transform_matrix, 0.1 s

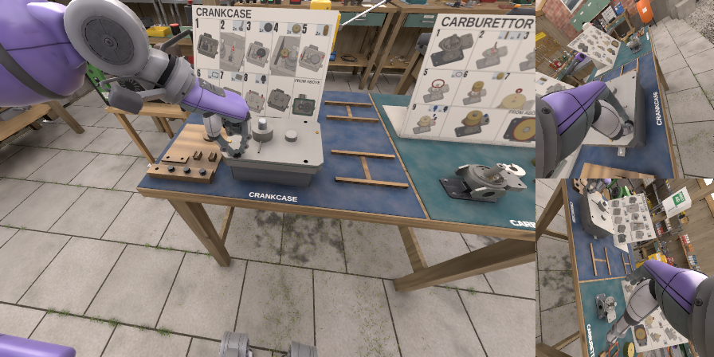R 348 -386 242, 27 -32 -91, 76 65 0, 96, tips 15 -12 123, 21 106 124, 4 106 125, -13 107 122. L 455 110 105, 3 -4 -100, -42 90 -5, 1, tips 16 -35 124, 16 -58 126, 7 -45 63, -11 -42 56. Base. Camera 186 10 352, 63 8 -77, 13 -99 0
right matrix: -0.585 0.764 0.273 0.348 0.693 0.645 -0.322 -0.386 -0.422 0.001 -0.907 0.242; gripper: 0.096; thumb: 0.015 -0.012 0.123; index: 0.021 0.106 0.124; middle: 0.004 0.106 0.125; ring: -0.013 0.107 0.122
left matrix: -0.906 -0.423 0.028 0.455 -0.424 0.905 -0.040 0.110 -0.008 -0.048 -0.999 0.105; gripper: 0.001; thumb: 0.016 -0.035 0.124; index: 0.016 -0.058 0.126; middle: 0.007 -0.045 0.063; ring: -0.011 -0.042 0.056
base: 0.000 0.000 0.000

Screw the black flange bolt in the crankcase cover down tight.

right matrix: -0.584 0.764 0.273 0.348 0.693 0.645 -0.322 -0.386 -0.423 0.001 -0.906 0.242
left matrix: -1.000 -0.027 0.001 0.456 -0.027 0.999 -0.047 0.110 0.000 -0.047 -0.999 0.105; gripper: 0.000; thumb: 0.017 -0.051 0.119; index: 0.018 -0.040 0.119; middle: 0.007 -0.045 0.062
